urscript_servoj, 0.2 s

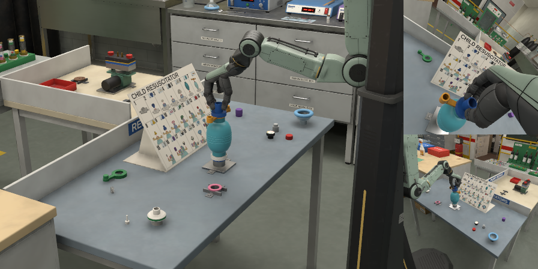R joints -31 -13 119 -16 -73 25, 442 181 233, 0 0 -100, 99 11 0, 17, tips 13 38 147, 31 71 149, 8 75 150, -13 51 68. Torso joints 832. Base. Camera -1031 1616 994, 68 -62 -39, -68 -73 -2
servoj([-0.5486, -0.2272, 2.0853, -0.2707, -1.2675, 0.4434])
rq_move(218)
set_thumb([0.013, 0.038, 0.147])
set_index([0.031, 0.071, 0.149])
set_middle([0.008, 0.075, 0.150])
set_ring([-0.013, 0.051, 0.068])
set_torso([0.832])
set_base([0.000, 0.000, 0.0000])

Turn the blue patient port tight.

servoj([-0.5795, -0.2211, 2.0832, -0.3349, -1.3039, 0.5529])
rq_move(251)
set_thumb([0.026, 0.068, 0.136])
set_index([0.028, 0.059, 0.144])
set_middle([0.007, 0.058, 0.142])
set_base([0.000, 0.000, -0.0004])
